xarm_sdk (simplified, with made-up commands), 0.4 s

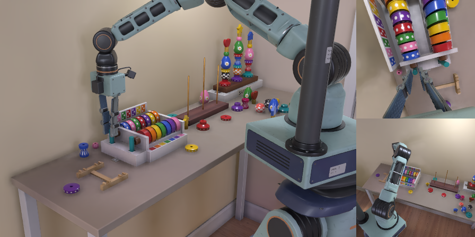R 492 391 88, 0 1 -100, -92 -38 0, 22. Base. Camera -671 772 591, 82 -44 -36, -47 -88 1
arm.set_servo_cartesian([491.8, 391.1, 88.1, 180.0, 0.4, -67.5])
arm.set_gripper_position(134)
base.move(0.0, 0.0, 0.0)

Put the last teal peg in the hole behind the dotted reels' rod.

arm.set_servo_cartesian([483.1, 387.3, 140.4, 180.0, 0.4, -67.6])
arm.set_gripper_position(380)
base.move(0.0, 0.2, 0.0)
